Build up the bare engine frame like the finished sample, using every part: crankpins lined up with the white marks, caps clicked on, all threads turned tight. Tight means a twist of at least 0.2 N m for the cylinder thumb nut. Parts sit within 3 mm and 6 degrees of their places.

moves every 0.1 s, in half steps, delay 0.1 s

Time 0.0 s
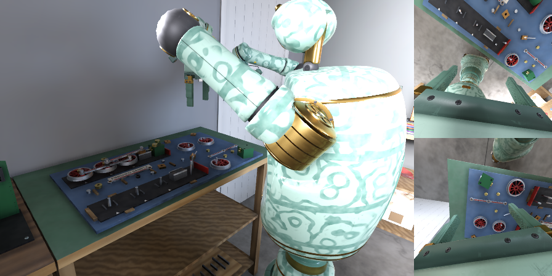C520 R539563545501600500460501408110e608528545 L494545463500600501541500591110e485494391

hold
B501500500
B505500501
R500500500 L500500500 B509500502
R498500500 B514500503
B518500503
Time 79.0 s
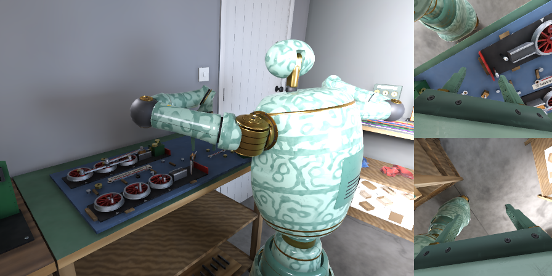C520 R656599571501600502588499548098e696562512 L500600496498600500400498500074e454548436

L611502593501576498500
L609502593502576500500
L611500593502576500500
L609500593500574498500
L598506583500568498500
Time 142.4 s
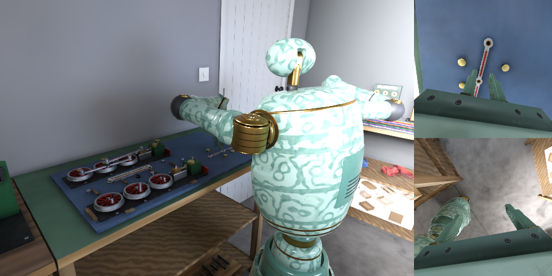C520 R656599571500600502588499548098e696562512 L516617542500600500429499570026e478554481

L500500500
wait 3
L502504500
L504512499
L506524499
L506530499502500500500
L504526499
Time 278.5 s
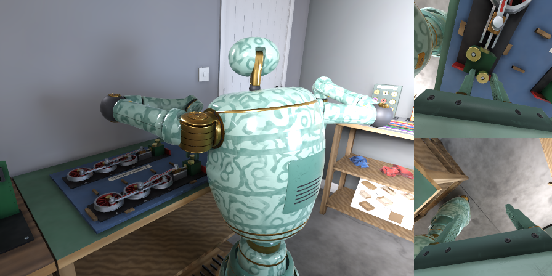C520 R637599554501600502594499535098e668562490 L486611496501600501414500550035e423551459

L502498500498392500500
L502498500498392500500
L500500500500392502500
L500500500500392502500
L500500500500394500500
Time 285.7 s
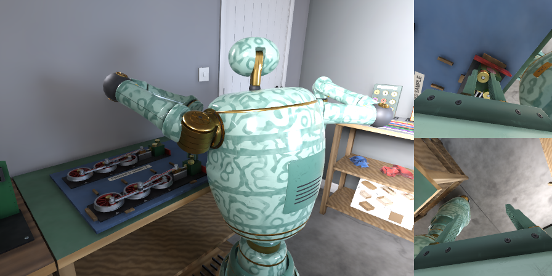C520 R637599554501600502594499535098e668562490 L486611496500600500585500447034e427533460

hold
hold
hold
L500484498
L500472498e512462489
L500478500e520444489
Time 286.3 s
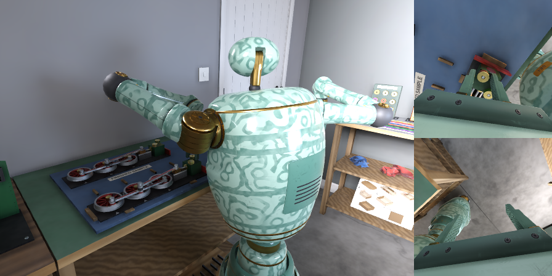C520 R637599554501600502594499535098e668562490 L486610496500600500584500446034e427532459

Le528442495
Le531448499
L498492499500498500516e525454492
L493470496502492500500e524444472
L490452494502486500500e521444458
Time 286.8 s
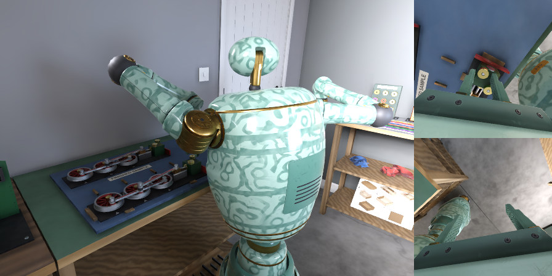C520 R637599554501600502594499535098e668562490 L486607496500600500584500446049e434518457

L495464495502490501500e509470471
L500486498
L498498500
hold
hold
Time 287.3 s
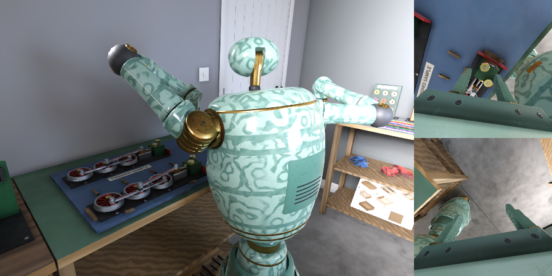C520 R637599554501600502594499535098e668562490 L485600495500600502588501452050e437511452

L492488494500492500500
L479472489500482500500e481502463
L457450477500470498500e467510432
L437432468500456498500e459518405
L416432459500438500500e452536388
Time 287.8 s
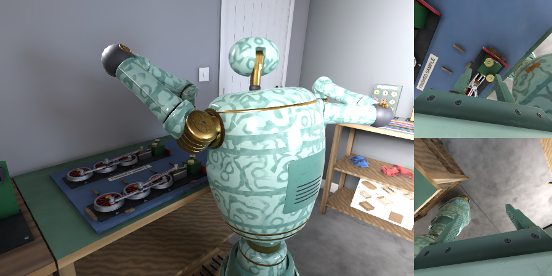C520 R637599554500600502594499535098e668562490 L480594492500600502593501463050e433512443

L398444451498426500500e453554384
L388466447498418500500e458570387
L388486447498418500500e472572400
L402498454496428501500e481566420
L418502460496440501500e489556439
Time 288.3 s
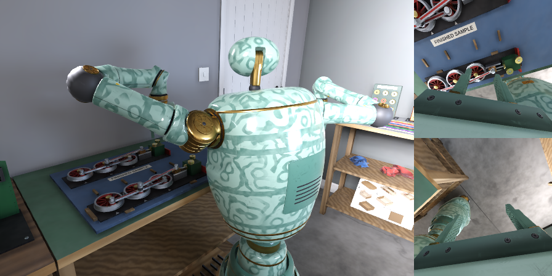C520 R637599554500600502594499535098e668562490 L454582480501600502596499527050e422526414

L442508473499458502500e496536460
L463514482499472502500
L481516490499486502500
L493516498
L498510500
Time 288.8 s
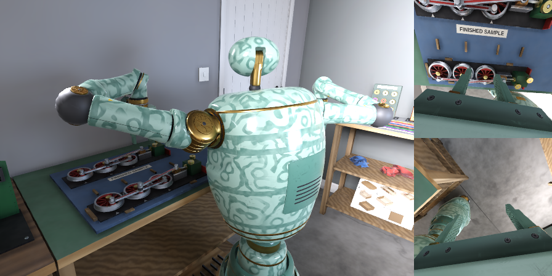C520 R637599554501600502594499535098e668562490 L440584473500600501581499559050e420536403

L500504500
hold
hold
hold
hold
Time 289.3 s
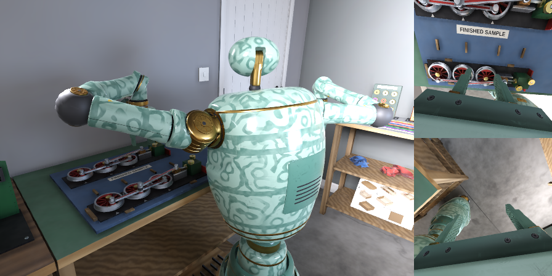C520 R637599554501600502594499535098e668562490 L440586473500600501581500559050e420537403

hold
hold
hold
hold
hold
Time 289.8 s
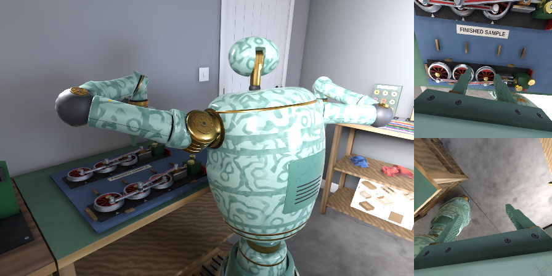C520 R637599554501600502594499535098e668562490 L440586473500600501581500559050e420537403

done
